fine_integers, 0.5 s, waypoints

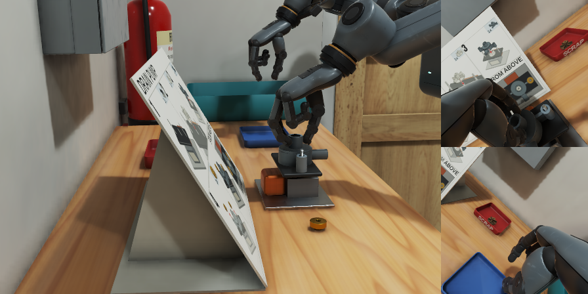R 509 -189 171, -1 0 -100, 100 0 -1, 14, tips 17 26 124, 25 67 125, 6 44 75, -13 40 66. L 561 202 111, 2 -2 -100, -99 10 -2, 22, tips 17 -28 123, 25 -66 124, 6 -65 124, -14 -43 56. Camera 858 1059 341, -18 -95 -27, -98 19 -2
50865,-18867,17092,-22145,-22218,57,1354,1705,2551,12355,2537,6743,12504,560,4367,7467,-1313,4047,6636,56115,20203,11056,21073,-23262,434,2157,1709,-2770,12314,2529,-6644,12435,560,-6510,12392,-1358,-4299,5609

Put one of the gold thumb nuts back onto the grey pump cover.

50848,-18949,17093,-22107,-22270,1,1363,1702,2510,12355,2532,6751,12506,560,4383,7313,-1335,4045,6525,56113,20186,12456,20967,-23356,434,3656,1704,-2081,12314,2635,-7256,12430,560,-7340,12389,-1349,-4136,6242
